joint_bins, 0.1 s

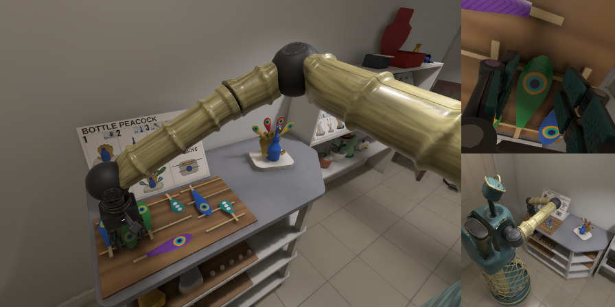R joints 98 2 63 95 87 62 -91, 670 222 837, 16 1 -99, -9 100 0, 51. Torso joints 675. Base. Camera 204 159 1376, 74 -40 -54, -45 -89 4

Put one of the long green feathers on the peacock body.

128 128 128 128 128 128 128 116 128 128 128 128
